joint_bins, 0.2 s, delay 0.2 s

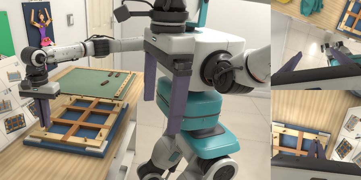R joints 86 2 -80 45 -99 94 -24, 594 -47 83, 0 0 -100, 92 -40 0, 7. L joints 6 127 23 118 136 -94 35, 300 322 313, 0 0 -100, 0 -100 0, 128. Torso joints 315. Base. Camera 467 687 537, -26 -87 -41, -96 28 3

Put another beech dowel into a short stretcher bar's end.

128 128 128 128 128 128 128 1 128 128 128 128 128 128 128 255 128 128 128 128
